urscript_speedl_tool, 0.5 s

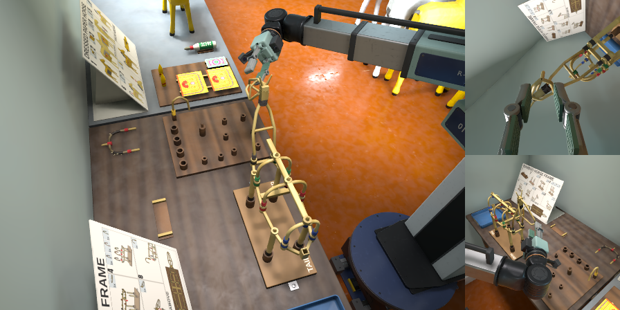R 74 579 731, -32 7 -94, 62 77 -15, 30. Base. Camera 884, 2 79 62, 100 -3 0

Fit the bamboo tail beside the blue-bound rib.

speedl(in_tool([0.129, 0.023, -0.008, -0.61, 0.03, -0.39]), a=5)
rq_move(175)
set_base([0.000, 0.000, 0.000])
